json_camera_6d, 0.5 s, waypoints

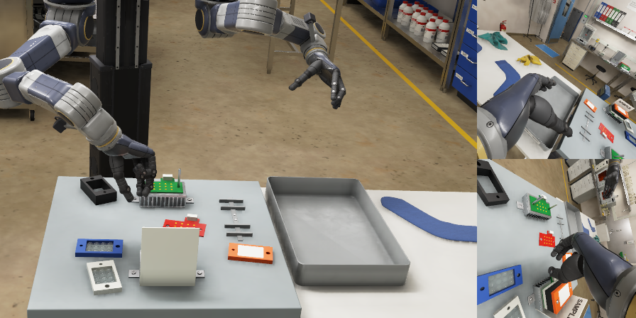R -216 70 1433, 16 97 20, 60 -25 76, 22, tips 14 29 125, 23 65 126, 6 65 126, -10 40 66, -21 39 59. L 193 -171 1755, -49 73 -48, -85 -30 43, 96, tips 15 12 123, 21 -106 124, 4 -106 125, -13 -107 122, -28 -104 102. Base. Camera 815, 10 -90 -42
{"right": {"position": [-0.216, 0.070, 1.433], "rotation": [-0.786, 0.002, 0.619, 0.598, -0.253, 0.760], "gripper": 0.022, "thumb": [0.014, 0.029, 0.125], "index": [0.023, 0.065, 0.126], "middle": [0.006, 0.065, 0.126], "ring": [-0.010, 0.040, 0.066], "little": [-0.021, 0.039, 0.059]}, "left": {"position": [0.193, -0.171, 1.755], "rotation": [-0.172, -0.619, -0.767, -0.853, -0.296, 0.430], "gripper": 0.096, "thumb": [0.015, 0.012, 0.123], "index": [0.021, -0.106, 0.124], "middle": [0.004, -0.106, 0.125], "ring": [-0.013, -0.107, 0.122], "little": [-0.028, -0.104, 0.102]}, "base": [0.000, 0.000, 0.000]}

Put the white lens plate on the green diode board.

{"right": {"position": [-0.244, 0.140, 1.315], "rotation": [-0.483, 0.115, 0.868, 0.861, -0.120, 0.494], "gripper": 0.022, "thumb": [0.015, 0.029, 0.125], "index": [0.023, 0.065, 0.126], "middle": [0.006, 0.065, 0.126], "ring": [-0.010, 0.040, 0.066], "little": [-0.021, 0.039, 0.059]}, "left": {"position": [0.193, -0.169, 1.756], "rotation": [-0.185, -0.621, -0.762, -0.845, -0.295, 0.445], "gripper": 0.096, "thumb": [0.015, 0.012, 0.123], "index": [0.021, -0.106, 0.124], "middle": [0.004, -0.106, 0.125], "ring": [-0.013, -0.107, 0.122], "little": [-0.028, -0.104, 0.102]}, "base": [0.000, 0.000, 0.000]}
